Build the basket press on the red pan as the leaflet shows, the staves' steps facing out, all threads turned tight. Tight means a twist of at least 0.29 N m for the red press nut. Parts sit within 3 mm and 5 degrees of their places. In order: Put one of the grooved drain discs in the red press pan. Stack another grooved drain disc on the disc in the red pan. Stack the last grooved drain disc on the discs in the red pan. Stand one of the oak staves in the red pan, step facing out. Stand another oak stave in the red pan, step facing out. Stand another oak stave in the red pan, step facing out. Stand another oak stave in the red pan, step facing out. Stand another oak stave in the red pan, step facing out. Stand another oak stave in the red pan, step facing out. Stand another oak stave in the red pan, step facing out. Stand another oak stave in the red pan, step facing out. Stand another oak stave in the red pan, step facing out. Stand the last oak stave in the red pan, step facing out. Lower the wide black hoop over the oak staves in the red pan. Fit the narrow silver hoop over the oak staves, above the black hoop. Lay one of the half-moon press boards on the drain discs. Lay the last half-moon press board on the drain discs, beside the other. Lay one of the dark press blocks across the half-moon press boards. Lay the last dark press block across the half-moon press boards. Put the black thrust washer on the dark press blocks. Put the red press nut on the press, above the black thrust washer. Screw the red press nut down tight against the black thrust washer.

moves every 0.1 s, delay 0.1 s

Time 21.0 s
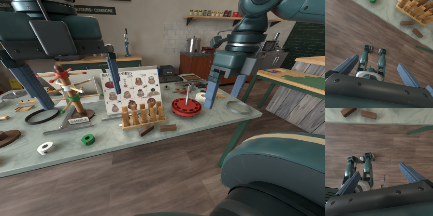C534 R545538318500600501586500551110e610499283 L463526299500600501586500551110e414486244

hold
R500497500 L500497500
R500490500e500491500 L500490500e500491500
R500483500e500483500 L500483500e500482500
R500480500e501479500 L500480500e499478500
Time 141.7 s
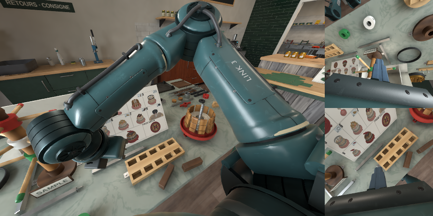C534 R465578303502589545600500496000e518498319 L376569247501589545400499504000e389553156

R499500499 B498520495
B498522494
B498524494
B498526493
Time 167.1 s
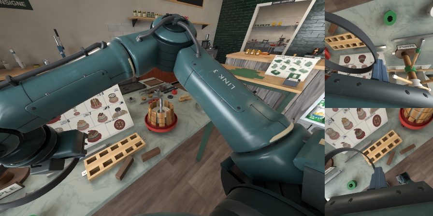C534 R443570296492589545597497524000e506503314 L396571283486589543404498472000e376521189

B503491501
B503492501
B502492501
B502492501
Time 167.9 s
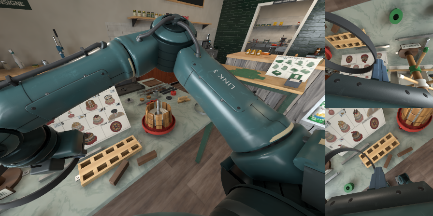C534 R443570296492589545597497524000e506503314 L396571283486589543404498472000e376521189

B501495501
B501495501
B501496501
B501497500
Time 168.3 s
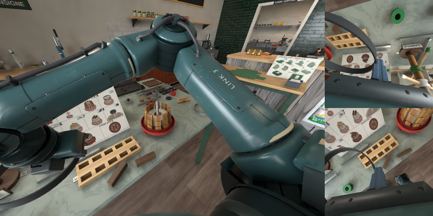C534 R443570296492589545597497524000e506503314 L396571283486589543404498472000e376521189

B501498500
B501498500
hold
B500499500
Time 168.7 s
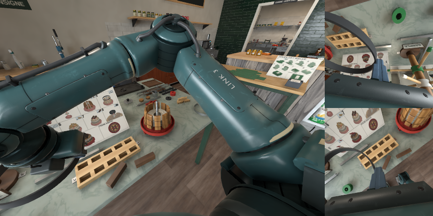C534 R443570296492589545597497524000e506503315 L396571283486589543404498472000e376521189

B500498501
B502493501
B504485502
B506478503
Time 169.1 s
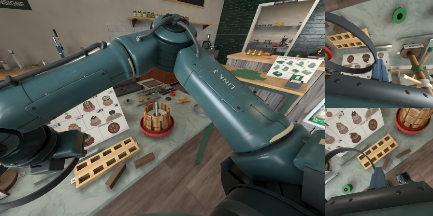C534 R443570296492589545597497524000e507503315 L396571283486589543404498472000e377521190

B507475504
B506478503
B504485502
hold
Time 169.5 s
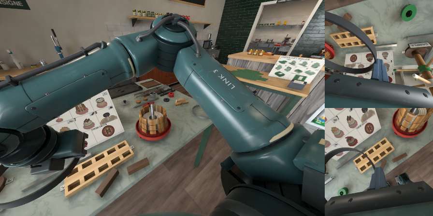C534 R443570296492589545597497524000e505503314 L396571282486589543404498472000e375521188

hold
B500501500
B500499500
B501497500
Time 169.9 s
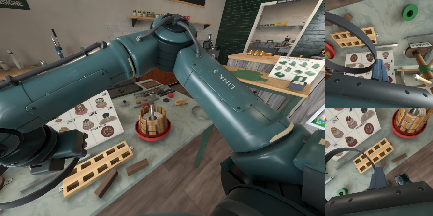C534 R443570296492589545597497524000e506503315 L396571283486589543404498472000e377521189

B501497500
B501496501
B501496501
B501495501
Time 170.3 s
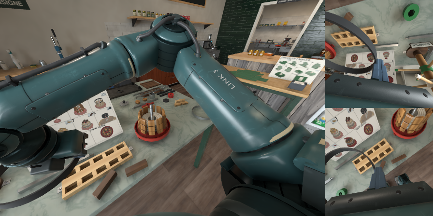C534 R443570296492589545597497524000e506503314 L396571283486589543404498472000e376521189

B502495501
B502494501
B502494501
B501493501
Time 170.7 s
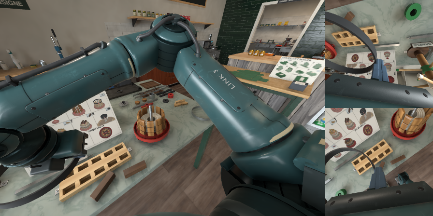C534 R443570296492589545597497524000e506503314 L396571283486589543404498472000e376521189

B502492501
B502492501
B502492501
B502492501
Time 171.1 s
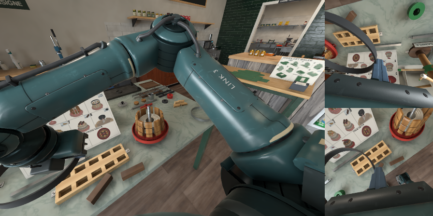C534 R443570296492589545597497524000e506503314 L396571283486589543404498472000e376521189

B503491501
B503491501
B503490501
B502490502
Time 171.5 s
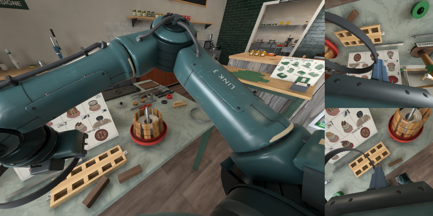C534 R443570296492589545597497524000e506503315 L396571283486589543404498472000e376521189

B503490502
B503490501
B503489501
B503489502
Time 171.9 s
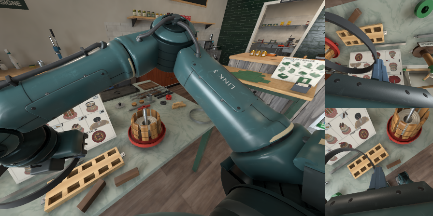C534 R443570296492589545597497524000e506503314 L396571283486589543404498472000e376521189

B503489502
B503489501
B503489501
B503489502
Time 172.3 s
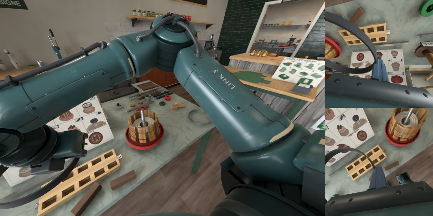C534 R443570296492589545597497524000e506503314 L396571283486589543404498472000e376521189

B503489502
B503490501
B503490501
B502490502
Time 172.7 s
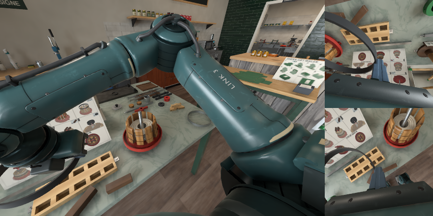C534 R443570296492589545597497524000e506503314 L396571283486589543404498472000e376521189

B502489502
B503490501
B503490501
B503491501
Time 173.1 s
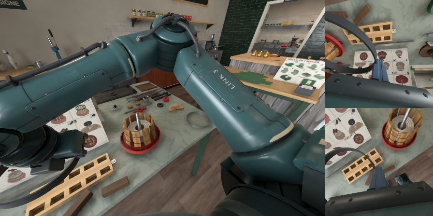C534 R443570296492589545597497524000e506503314 L396571283486589543404498472000e376521189

B502491502
B502491502
B502491501
B503492501
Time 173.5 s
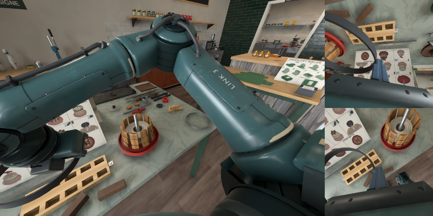C534 R443570296492589545597497524000e506503314 L396571283486589543404498472000e376521189

B502493501
B502493501
B502493501
B502494501
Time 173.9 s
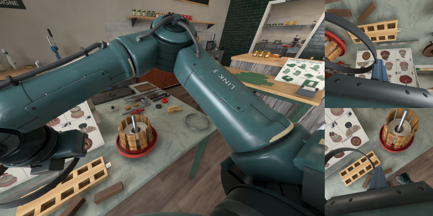C534 R443570296492589545597497524000e506503314 L396571283486589543404498472000e376521189

B501495501
B501495500
B501495500
B501496501
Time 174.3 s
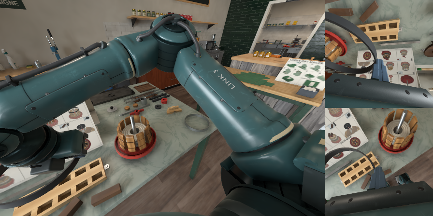C534 R443570296492589545597497524000e506503315 L396571283486589543404498472000e376521189

B501497501
B501498500
B501498500
hold
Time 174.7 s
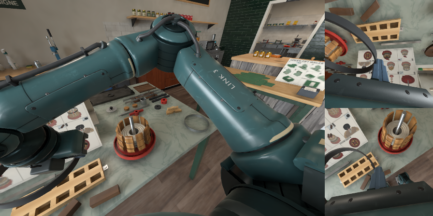C534 R443570296492589545597497524000e506503315 L396571283486589543404498472000e376521189

hold
B500498500
B502491501
B505483503
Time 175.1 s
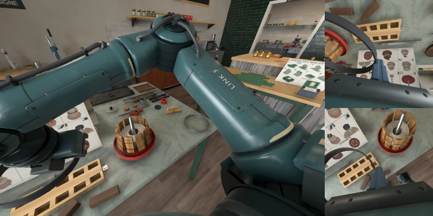C534 R443570296492589545597497524000e506503315 L396571283486589543404498472000e376521189

B507476504
B507475503
B505479502
B503487502
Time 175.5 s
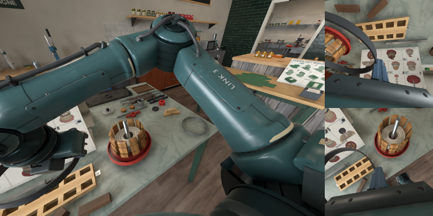C534 R443570296492589545597497524000e505503313 L396571283486589543404498472000e375521188

hold
hold
B500500500
hold
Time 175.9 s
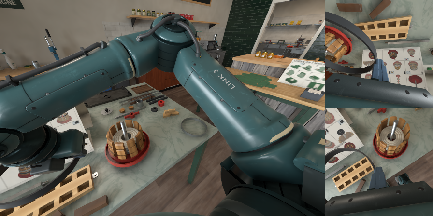C534 R443570296492589545597497524000e507503315 L396571283486589543404498472000e377521189

B501498500
B501497500
B501496501
B501495501
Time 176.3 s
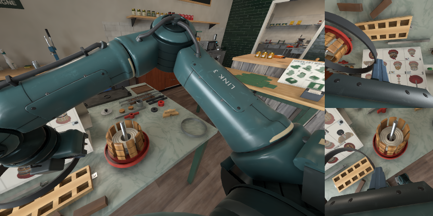C534 R443570296492589545597497524000e506503315 L396571283486589543404498472000e376521189

B502495501
B502494500
B502494500
B501494501
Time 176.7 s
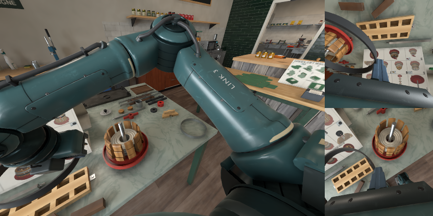C534 R443570296492589545597497524000e506503314 L396571283486589543404498472000e376521189

B501493501
B502493501
B503492501
B502492502
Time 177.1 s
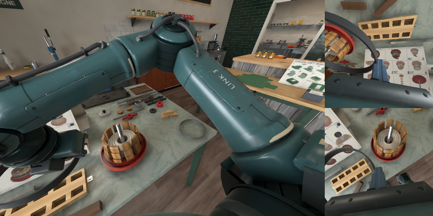C534 R443570296492589545597497524000e506503315 L396571283486589543404498472000e376521189

B502491502
B502491501
B503491501
B503490501
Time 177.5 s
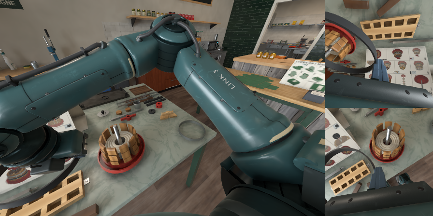C534 R443570296492589545597497524000e506503314 L396571283486589543404498472000e376521189

B503490501
B503490501
B503490502
B503489502
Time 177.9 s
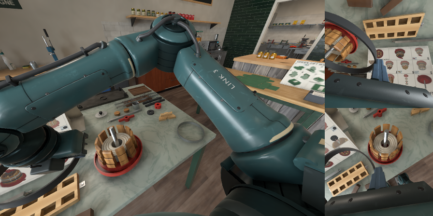C534 R443570296492589545597497524000e506503315 L396571283486589543404498472000e376521189

B503489502
B503489501
B503489501
B503489502
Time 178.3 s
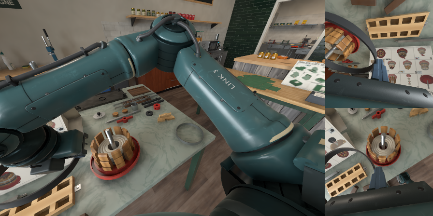C534 R443570296492589545597497524000e506503314 L396571283486589543404498472000e376521189

B502490502
B502490502
B503489501
B503489501
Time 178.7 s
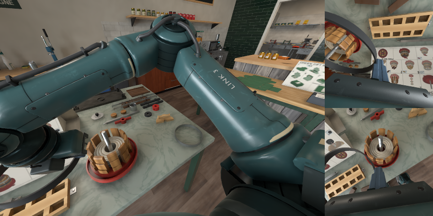C534 R443570296492589545597497524000e506503314 L396571283486589543404498472000e376521189

B503489501
B503490502
B503490502
B503490501
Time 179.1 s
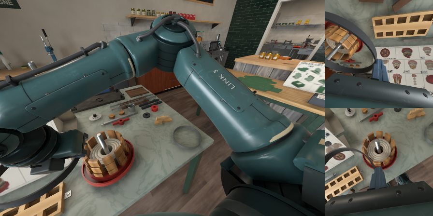C534 R443570296492589545597497524000e506503314 L396571283486589543404498472000e376521189

B502491501
B502491501
B502491501
B503492501
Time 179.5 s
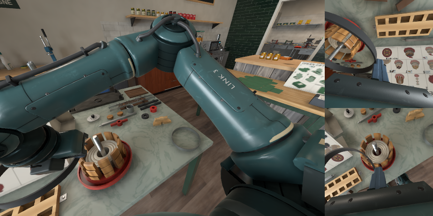C534 R443570296492589545597497524000e506503314 L396571283486589543404498472000e376521189

B503492501
B502493501
B501493501
B502493501
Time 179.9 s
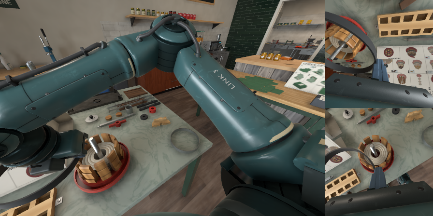C534 R443570296492589545597497524000e506503314 L396571283486589543404498472000e376521189

B502494501
B502495501
B501495501
B501495501
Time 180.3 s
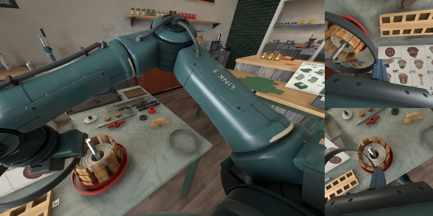C534 R443570296492589545597497524000e506503314 L396571283486589543404498472000e376521189

B501496501
B501497500
B501498500
B500498500
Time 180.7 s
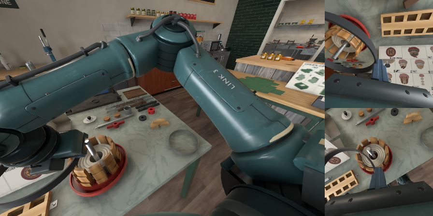C534 R443570296492589545597497524000e506503314 L396571283486589543404498472000e376521189

hold
hold
B501498501
B502493501
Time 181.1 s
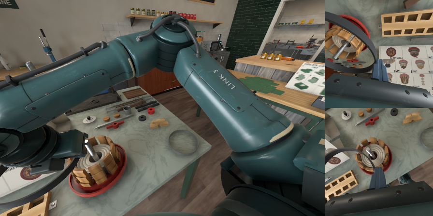C534 R443570296492589545597497524000e506503315 L396571283486589543404498472000e376521189

B504487502
B505481503
B507475504
B508470504
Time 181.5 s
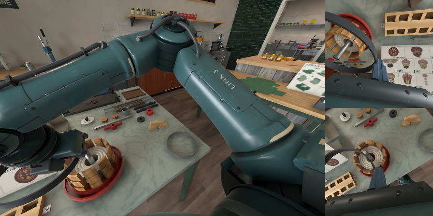C534 R443570296492589545597497524000e506503315 L396571283486589543404498472000e376521189

B509467504
B510466505
B510465505
B509465505
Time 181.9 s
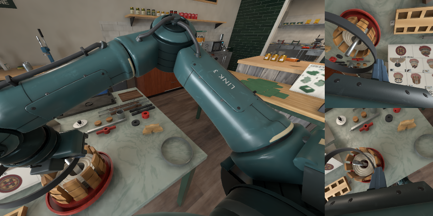C534 R443570296492589545597497524000e505503313 L396571283486589543404498472000e375521188

B509467504
B508471504
B507475504
B505480503
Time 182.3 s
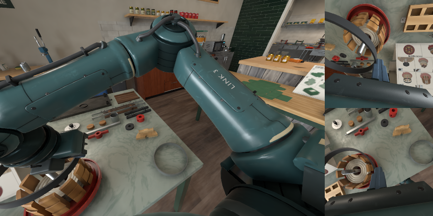C534 R443570296492589545597497524000e505503313 L396571282486589543404498472000e375521188

B504486502
B502493501
hold
hold
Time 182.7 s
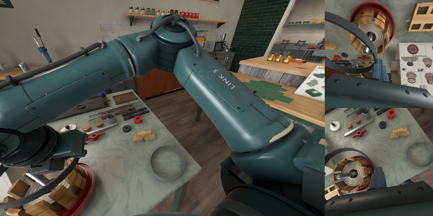C534 R443570296492589545597497524000e506503314 L396571283486589543404498472000e376521189

hold
hold
hold
hold
hold
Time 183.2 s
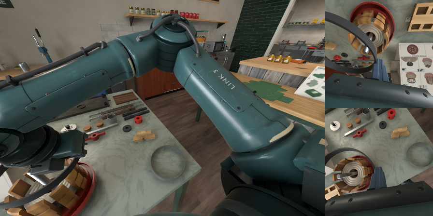C534 R443570296492589545597497524000e506503315 L396571283486589543404498472000e376521189

R484502498499496504500 L502503500501500498500
R474508500499493504500 L494510498501497498500
R465523501499491503500 L486525496501494497500
R462535501499490503500 L484536496501494497500
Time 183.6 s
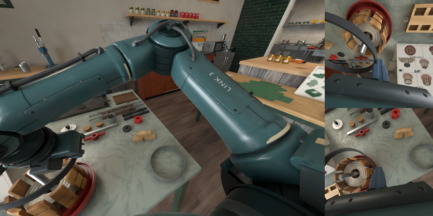C534 R438573298490589544596497528000e504505314 L391574281483589542405498468000e376523188

R470535499499491503500 L491536497501496498500
R482525496 L501526500
R490512495 L507513502
hold
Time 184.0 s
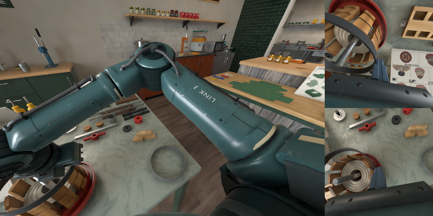C534 R430586299487589544594496535000e498514314 L385587279480589541408497461000e376529186

R491499494 L508500503
R492499494
hold
hold
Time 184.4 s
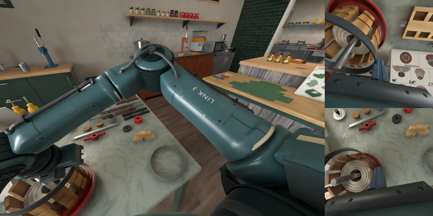C534 R430587299487589544594497535000e497515314 L385588279480589541408497461000e375529186

hold
R490502494 L507504502
R488508493 L504510502
R488514493e493506496 L505515502
R490517494e494507497 L507517503
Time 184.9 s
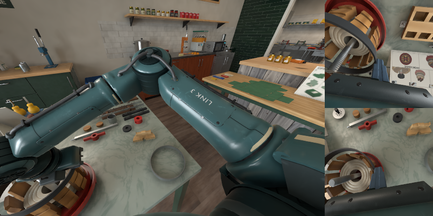C534 R429590299487589544594497535000e496516313 L384591279480589541408497461000e375530185

R493518495e495509499 L509519503e498510503
R493518494e495510499 L510519503e498512503
R493519494e495511499 L510520503
R492519494e496510499 L509519504502502497500
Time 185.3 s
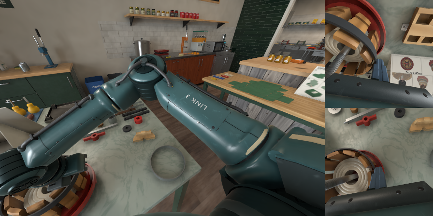C534 R429598299487589544594497535000e494520313 L384600279480589541408497461000e375534186

R493517495 L509518504
R493515494 L509515503
R493511494 L509511503
R493507494 L509507503
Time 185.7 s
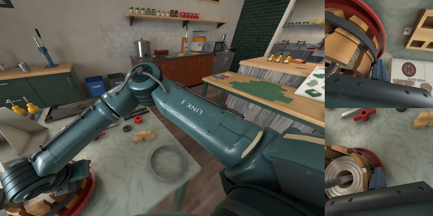C534 R429605299486589544593497535000e493524313 L384606279481589541408498461000e374536187

L509503504
hold
hold
L510499503
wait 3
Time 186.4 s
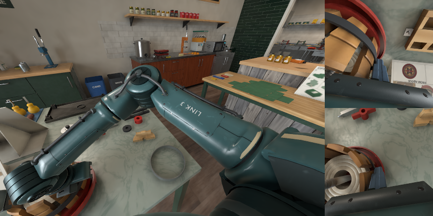C534 R429607299486589544594497535000e492526312 L384609279481589541408498461000e374536188

R497499497 L505499501
R502498499 L499498499
R508496501 L493495497
R512493504 L487489495
R511485505 L489480495
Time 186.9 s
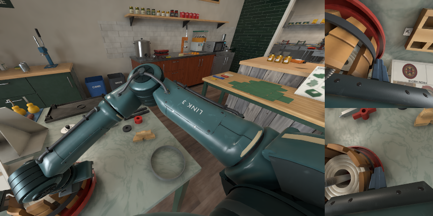C534 R430607299484589543593499537000e494525314 L383608278483589542407500463000e375537186

R508478504e512482505 L494471498
R511478505499500500500 L501462500499500500500
R517483506498499499500 L508455502
R529490511496498498500 L522452507497499499500
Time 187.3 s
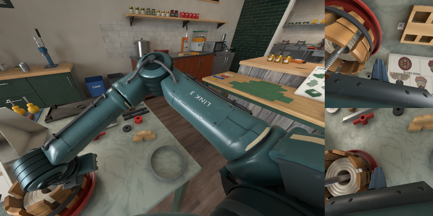C534 R435599301483589542593500537000e499519317 L380596277483589542407500463000e376536181

R541496515494498498500 L535454511495498498500
R549501519493498497500e548494526 L548465516494498498500
R551503519493498497500e551496523 L557480518493497497500
R551505519493498497500e553499520 L561495518492497497500
